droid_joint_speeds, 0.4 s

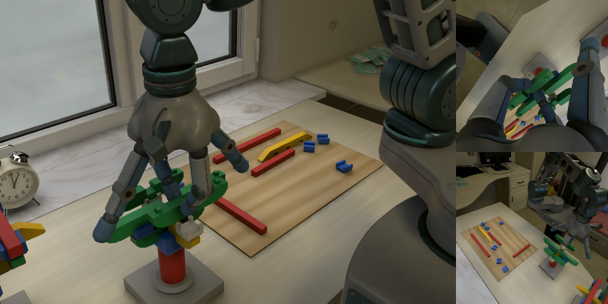R joints 29 -98 21 92 1 69 70, 349 293 223, -1 -3 -100, 100 -3 0, 12, tips 0 -14 158, 114 0 147, 0 16 158, -109 0 150. Torso joints 590. Base. Camera -33 565 568, 63 -59 -51, -68 -73 1

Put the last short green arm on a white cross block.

[-0.02, -0.01, 0.04, 0.02, 0.01, -0.07, -0.06, 1.00, 0.000, 0.000, 0.000, 0.000, 0.000, 0.000, 0.000, 0.000, 0.000, 0.000, 0.000, 0.000, 0.000, 0.000, 0.000, 0.000]
